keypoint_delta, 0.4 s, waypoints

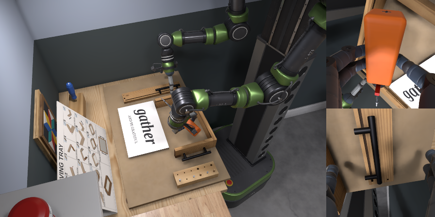R -2 1015 1032, -4 99 13, -28 -14 95, 126, tips 0 -75 145, 12 74 147, -12 74 147. L 77 931 695, 32 81 48, -68 55 -49, 35, tips 0 28 145, 12 -25 145, -12 -25 145. Base. Camera 1951, -2 77 64, 100 3 0

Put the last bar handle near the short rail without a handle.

R496481482495496516505504477t500514500i500486500m500486500 L531503552504507461498536434t500462482i500527490m500530487 B500500500
